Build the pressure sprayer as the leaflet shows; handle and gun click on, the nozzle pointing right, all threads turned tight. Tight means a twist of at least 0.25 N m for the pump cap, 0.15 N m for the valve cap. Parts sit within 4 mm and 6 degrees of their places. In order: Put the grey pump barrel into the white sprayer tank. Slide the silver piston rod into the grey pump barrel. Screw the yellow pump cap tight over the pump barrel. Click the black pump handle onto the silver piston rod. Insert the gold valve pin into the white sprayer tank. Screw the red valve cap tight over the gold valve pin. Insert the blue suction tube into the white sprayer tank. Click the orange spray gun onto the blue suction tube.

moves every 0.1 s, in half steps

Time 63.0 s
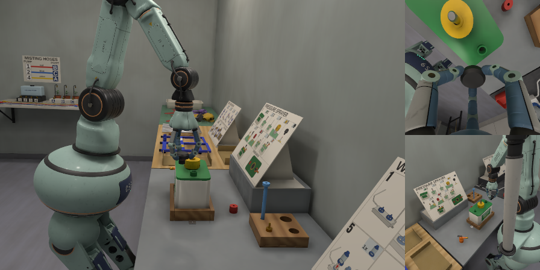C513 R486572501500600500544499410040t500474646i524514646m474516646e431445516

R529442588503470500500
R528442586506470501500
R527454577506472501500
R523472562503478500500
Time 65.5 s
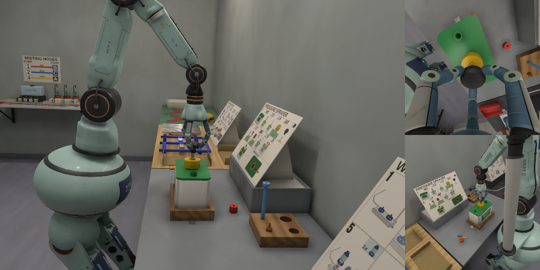C513 R494571522501600500565499424040t500474646i524514646m474516646e433445518

R501520502
hold
hold
R500514500
R500506500
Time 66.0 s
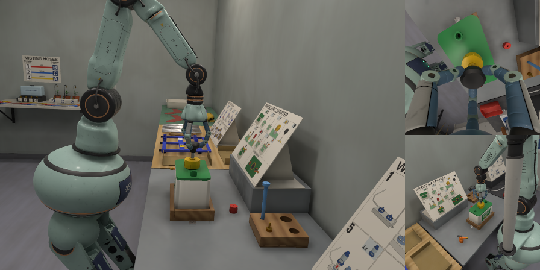C513 R494571522501600500565499424040t500474645i524514645m474516646e433445518

R500494500
R500480500
R500468500
R500464500
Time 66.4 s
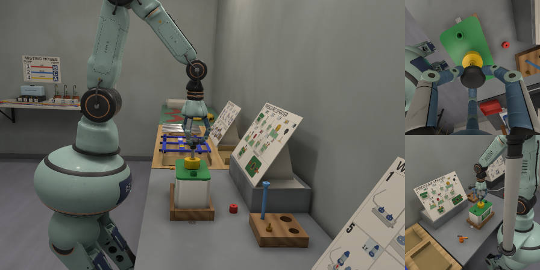C513 R494566522501600500565499424040t500474646i524514646m474516646e430444518

R501472502
R500482500
R500490500
hold
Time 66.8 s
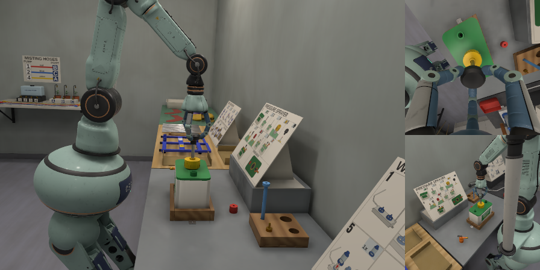C513 R494563523501600500565499424040t500474646i524514646m474516646e427444518

hold
hold
R500508500
R500518500
R500528500
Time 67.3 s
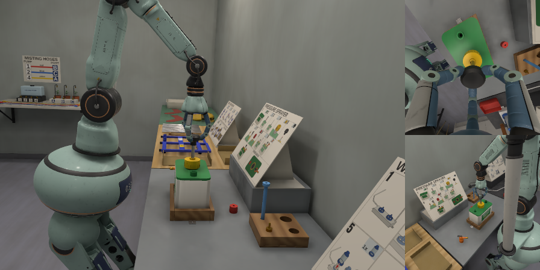C513 R494564523500600500565499424040t500474646i524514646m474516646e428444518

R500532500
R500526500
R500520500
R500510500
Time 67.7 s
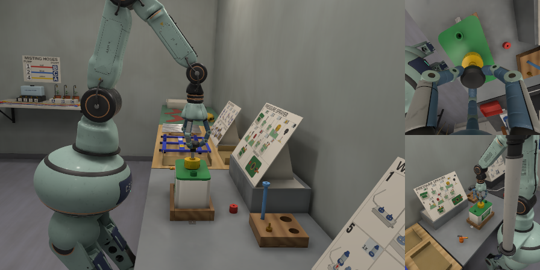C513 R494570523500600500565500424040t500474646i524514646m474516646e433445518

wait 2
Rt500516494i481489491m520488492
Rt500499500i499500500m501500500
Rt500498500i502501500m498501500
R500502500t500496500i503502500m497502500
Rt500489500i509505500m492505500
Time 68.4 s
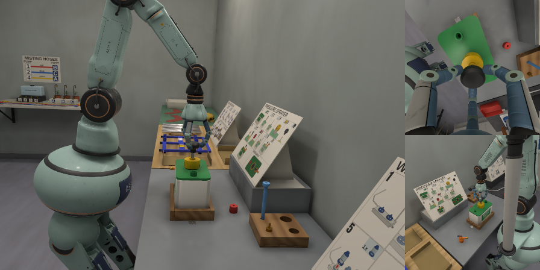C513 R494570522501600500565499424046t500471646i526515646m471517646e433445518

Rt500486500i511506500m490506500
Rt500490500i508504500m493503500
Rt500496500i504502500m498500500
hold
hold
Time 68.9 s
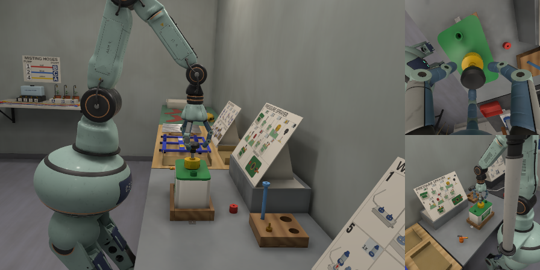C513 R494571522501600500565499424066t500459646i535520646m464520646e433445518

hold
hold
R500490500t500511500i490494500m510495500
R500476500
R503456498500498500500t500511500i490494500m510494500
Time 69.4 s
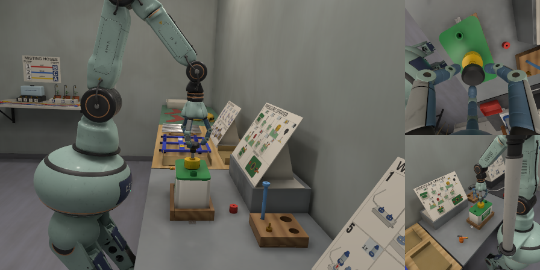C513 R494567522500600500565499424048t500468646i528516646m472517646e431445518

R510444490500496500500t500511500i490494500m510494500
R536462468500486500500t500511500i490495500m510494500
R563490447500474503500i493496500m507496500
R576516435500468503500t500507497i490494496m510495496
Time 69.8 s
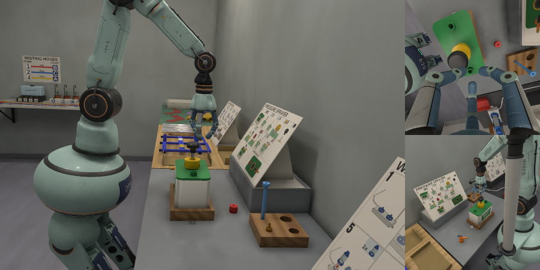C513 R501560516500600500573500431028t500479646i519511646m481511646e432445518

R578530431500466500500t500503500i497498500m503498500
R577536429499466498500t500507497i490494495m510494495
R577536432497466500500t500516493i480489488m520488488
R577536432497466500500t500501500i497499499m503499499
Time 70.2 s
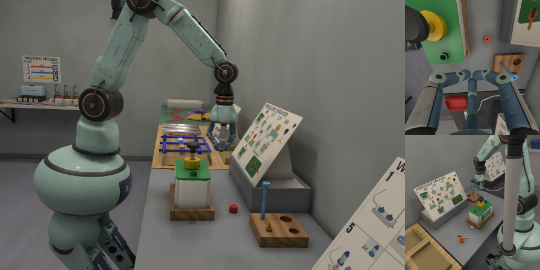C513 R520568499499600500589501455000t500491642i506503640m494503640e451451513

R578536431499466498500t500507497i491495495m509495495
R578536431499466498500t500492504i510506506m491506506
R578536431499466498500t500493503
R578536431499468498500t500492504
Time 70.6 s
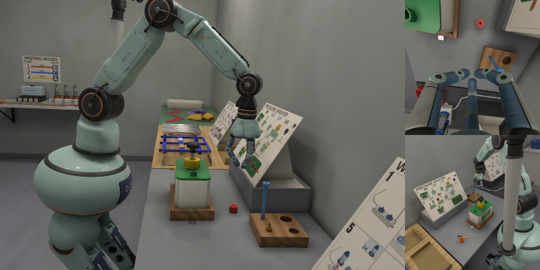C513 R537576484499600501598501479015t500484645i513507645m487507645e467461506

R578538433499468498500
R574548436499468498500
R570560439499470498500
R556574452499476498500
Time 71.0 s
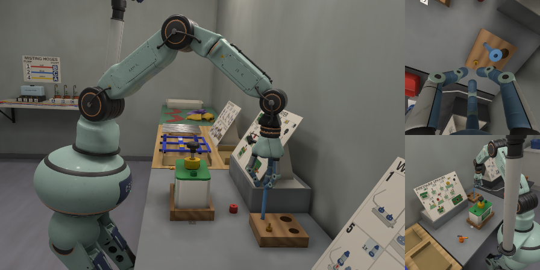C513 R552587471499600501600501501020t500482647i516509646m485508646e482477497

R544586463498482497500
R528584474498488497500
R515572487499492498500
R505554496
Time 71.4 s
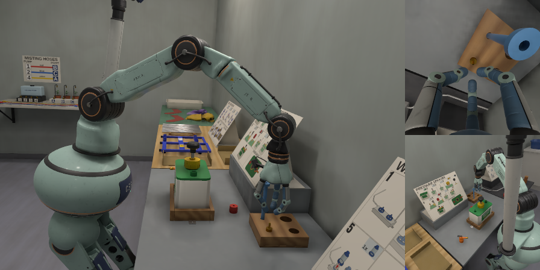C513 R557604466499600500600501510020t500482647i516509646m485508646e490491492

R503532500
R501514502
hold
hold
hold
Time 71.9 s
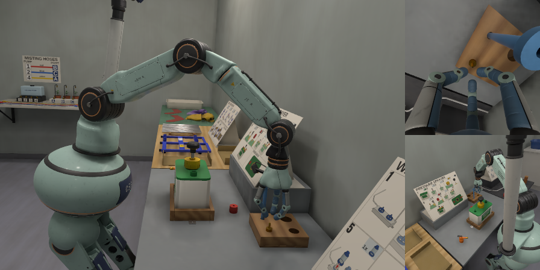C513 R558607466500600500600500510020t500482647i516509646m485508646e492494491

hold
R498508501
R496518505
R498530507
R498536504500500497500
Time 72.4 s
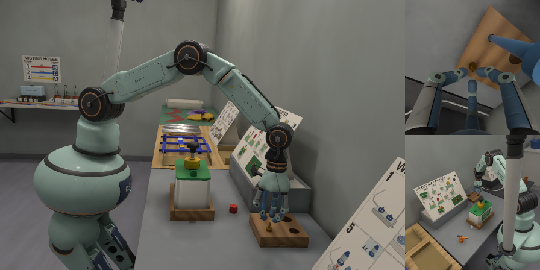C513 R557610466500600500600500510020t500482647i516509646m485508646e493495492

R500532503
R498524501
hold
hold
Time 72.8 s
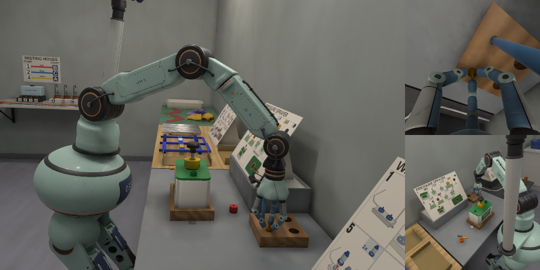C513 R557616467501600500600499510020t500482647i516509646m485508646e494498491

R500500500
hold
Rt500505500i496498500m504498500
hold
Rt500505500
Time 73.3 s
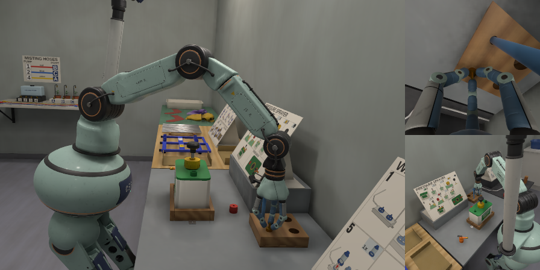C513 R557616467501600500600499510016t500484647i514508646m486508646e494498491

Rt500505500i496498500m504498500
Rt500505500i496498500m504498500
Rt500505500
Rt500505500i496498500m504498500
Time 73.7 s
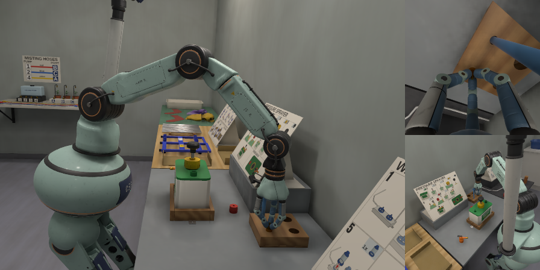C513 R557616467501600500600499510005t500490647i509505646m491506647e494498491

Rt500500499i496498500m499500500
Rt500499499i496498500
Rt500504498i497498498m504497498
Rt500508497i495497496m510495495
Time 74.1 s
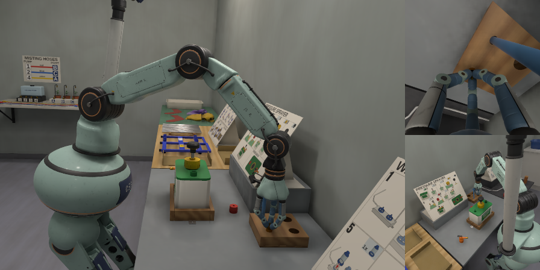C513 R557616467501600500600499510004t500490646i507504647m490506647e494498491

Rt500507498i497498497m509496496
Ri496498497
Rm506495496
Ri495497497m506494496
hold
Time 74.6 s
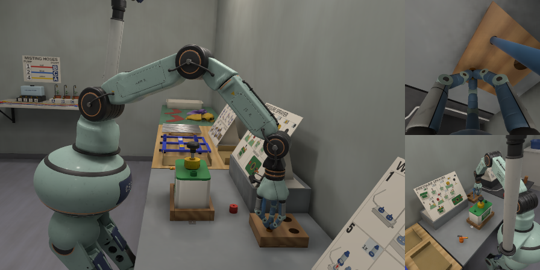C513 R557616467501600500600499510002t500492647i508504646m491506647e494498491

hold
R500490500m507494496
R500476500i494497497
R500456500m508494496
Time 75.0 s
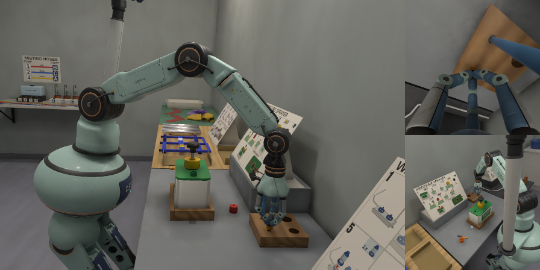C513 R557613467501600500600499510002t500492647i507504646m491506647e493496491

R498438501t500506497
R492418506m508494495
R485404513
R474404529501498502500m509494495
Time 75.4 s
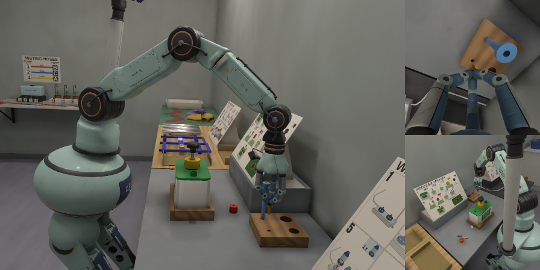C513 R555594469501600500600499510001t500492647i507504646m491505647e487485494

R463414544t500507497i493496496
R451430555500496503500m509494495
R441444565
R435456574501496502500
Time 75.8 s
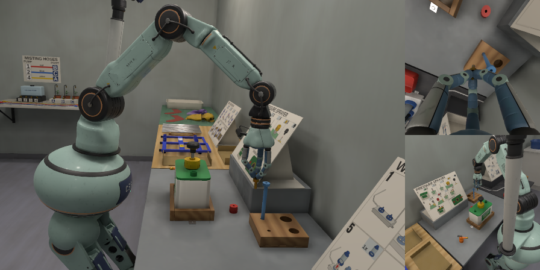C513 R543579482501600500599499512001t500493647i507504646m491506647e476469502

R433466578501494502500
R432470577
R431472578501496502500
R433472578501496502500
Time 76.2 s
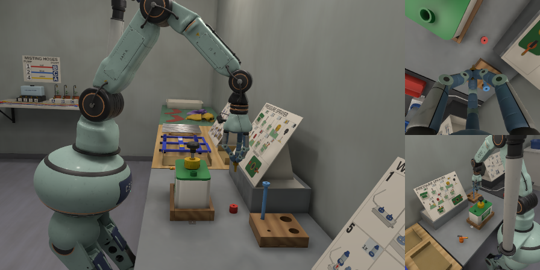C513 R530573497501600500599499515001t500493647i507504646m491506647e462457511

R433472578501494502500
R432470580
R431470578501496502500
R431472578501496502500i493497496m509493494
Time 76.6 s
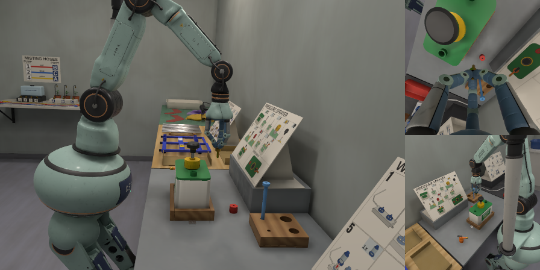C513 R515567514501600500598499519001t500493647i507504646m491506647e447449517

R433472578503494500500
R433472578
R432476577502496503500
R434498576502496503500
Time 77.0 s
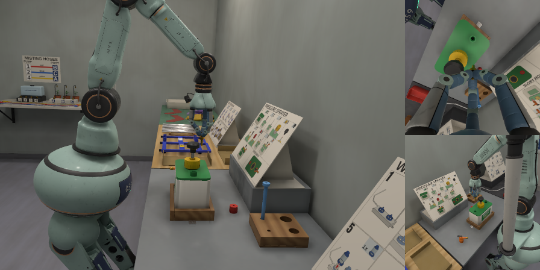C513 R500561530501600500598499522001t500493647i507504646m491506647e432445519

R442524570501496502500
R461546548501496502500
R482556526
R495548511
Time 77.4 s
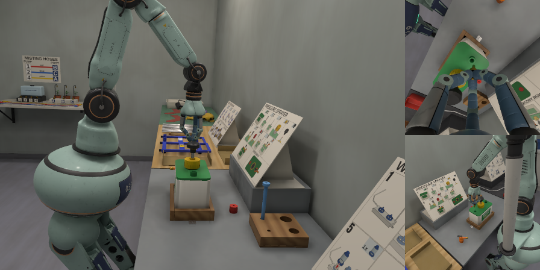C513 R491571541500600500597500524001t500493647i507504646m491506647e433445520

R500530503
R500514500
hold
hold
Ri494498497m509492494
